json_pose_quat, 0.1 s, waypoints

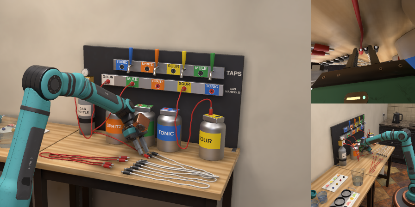R 610 -464 804, -37 -45 -81, 78 -63 0, 30. Camera -1212 -557 1493, 97 2 -24, 3 -100 3
{"arm": {"position": [0.610, -0.464, 0.804], "rotation": [0.132, 0.859, 0.410, -0.277], "gripper": 0.030}}

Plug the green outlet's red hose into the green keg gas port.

{"arm": {"position": [0.607, -0.461, 0.798], "rotation": [0.130, 0.859, 0.415, -0.272]}}
